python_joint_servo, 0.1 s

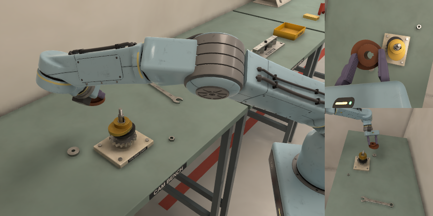R joints -29 58 -45 62 -35 94 -107, 679 -19 193, -13 -69 -71, -98 19 -1, 45. Torso joints 535. Camera 394 638 639, 14 -80 -58, -99 -17 0
arm.servo_j([-0.514, 1.010, -0.793, 1.078, -0.607, 1.636, -1.862])
arm.gripper.move(0.045)
torso.move(0.535)

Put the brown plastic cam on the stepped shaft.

arm.servo_j([-0.574, 0.983, -0.859, 1.196, -0.604, 1.810, -1.770])
arm.gripper.move(0.035)
